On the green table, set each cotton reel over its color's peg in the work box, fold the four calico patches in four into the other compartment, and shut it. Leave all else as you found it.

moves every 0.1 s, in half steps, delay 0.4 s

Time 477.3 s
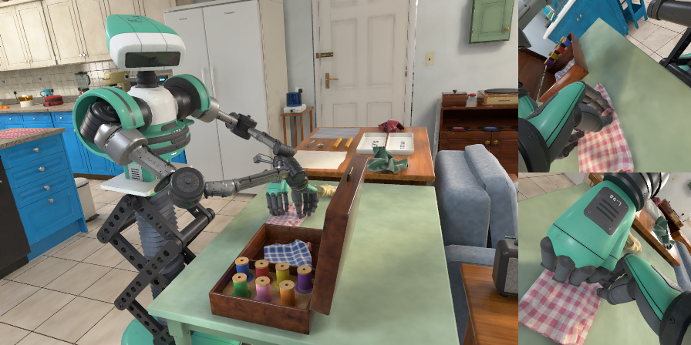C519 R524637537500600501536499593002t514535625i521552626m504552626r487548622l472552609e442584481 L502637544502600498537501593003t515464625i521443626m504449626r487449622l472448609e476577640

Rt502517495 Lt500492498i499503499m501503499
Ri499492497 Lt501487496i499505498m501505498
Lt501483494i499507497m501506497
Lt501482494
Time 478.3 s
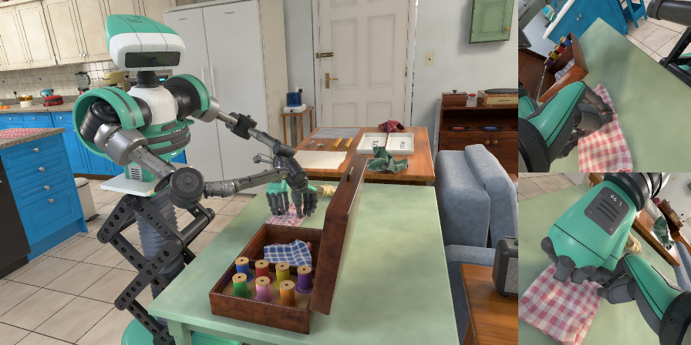C519 R524637537500600501536499593001t515535625i522551626m503552626r487547622l473549609e442584481 L502637544503600498537500593000t515463626i521449626m504450626r487453622l472451609e476577640

R498452500 L500452500
R498454498 L500452500
R500454500 L500454500m500505498
R502454500498500500500 L500454500
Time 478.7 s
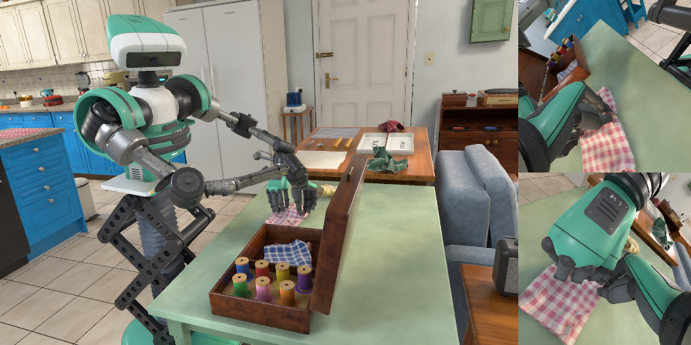C519 R524633537500600501536499593001t515536625i522551626m503552626r487547622l473549609e442584480 L502632544502600499537500593000t515463626i521450625m504451626r487453622l472451609e477576641

R500452500 L500454500
R500452498 L500454498
R501454496 L501454494
R504456491 L502456489500498502500
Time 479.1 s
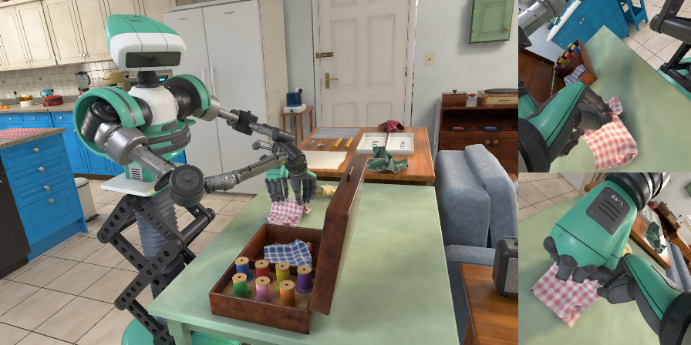C519 R524623537500600501536499593001t515536625i522551626m503552626r487547622l473549609e443582478 L502623544502600499537500593000t515463626i521450625m504451626r487453622l472451609e478573642

R507458484 L506460482
R510460478 L510462478
R511466473 L512466471
R512470469 L511472467
